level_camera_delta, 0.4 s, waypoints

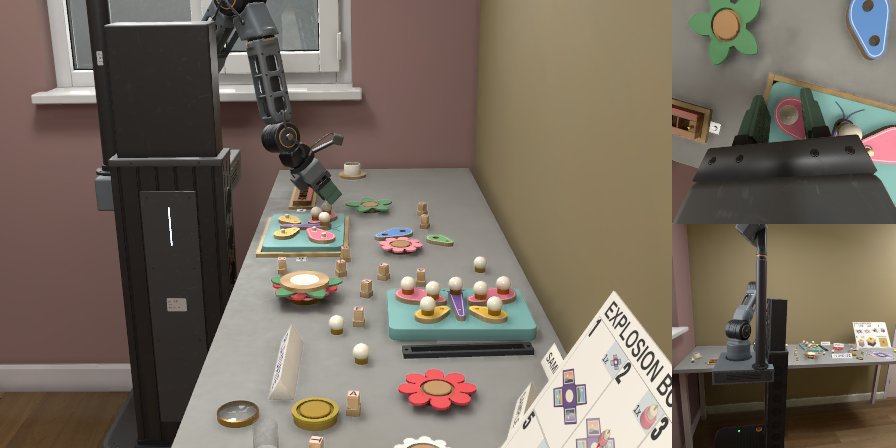R -25 531 1906, 59 78 21, 37 -3 -93, 40. Base. Camera 612, -1 30 95, 100 2 0

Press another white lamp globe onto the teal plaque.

R491476583503496518509 B500500500
